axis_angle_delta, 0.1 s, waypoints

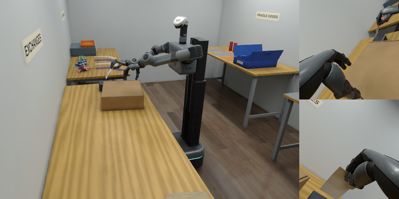R 637 -306 222, 79 0 -62, 62 -2 79, 0, tips 17 43 122, 24 53 124, 6 53 124, -12 46 119. L 546 159 280, 20 -16 -97, -79 56 -26, 70, tips 17 -4 124, 27 -90 125, 6 -90 125, -16 -90 121. Base. Camera 899 1868 860, -26 -87 -41, -96 28 1

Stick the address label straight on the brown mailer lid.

right position: -0.5 0.3 1.2; rotation: 0.04 0.05 -1.00 0.5; thumb: 0.5 2.4 -1.1; index: -0.1 -1.7 -0.8; middle: 0.0 -1.2 -0.7; ring: -0.1 0.1 -0.1
left position: 0.0 0.1 0.1; rotation: 0.94 -0.32 0.07 0.6; gripper: 7.0; thumb: 0.0 0.0 0.0; index: 0.0 0.0 0.0; ring: 0.0 0.0 0.0
